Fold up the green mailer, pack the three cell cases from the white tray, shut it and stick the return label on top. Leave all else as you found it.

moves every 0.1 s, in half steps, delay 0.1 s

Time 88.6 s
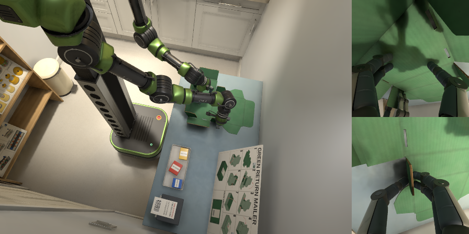C566 R561792373506597524522476595004t500489646i512510647m488510647e482704373 L543794413512596476584503555072t500545646i512456646m488456646e457724471

Rt500503499i500498499m500498499
Rt500509496i500494497m500494497
Rt500517492i500490495m500490495
Rt500519490i500487494m500487494
R500496500499500497500m500487494
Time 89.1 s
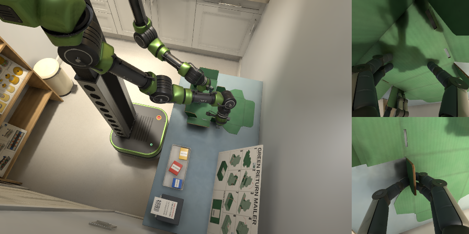C566 R561792373506597524522476595000t500492645i512507646m488507646e482704373 L543794413511597476584504555072t500545645i512456646m488456646e458724471

R497492501500500496500i500486493m500486493
R495488502497500490500
R490484503497500486500 Lt500498501i500510501
R483480505496500482500
R479476505495500479500
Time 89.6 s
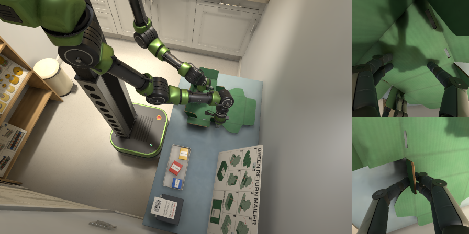C566 R561791373511597522521476595000t500492644i512507646m488507646e477707374 L543794413511597476584504555072t500545645i512456646m488456646e458724471

R472474507494500476500 Li500510501
R467474509494500475500
R460476509495500473500
R458482510493500472500
R455486511493500472500
